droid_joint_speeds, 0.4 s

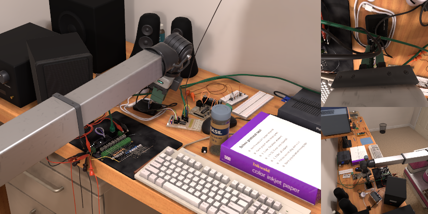R joints 92 94 286 281 18 -99 74, -42 -1091 812, 30 8 -95, 27 -96 0, 10. Camera -924 -2 1661, 53 -66 -53, -78 -63 1

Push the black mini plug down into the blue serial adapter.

[0.02, -0.02, 0.004, 0.004, 0.17, -0.04, 0.00, 0.99]
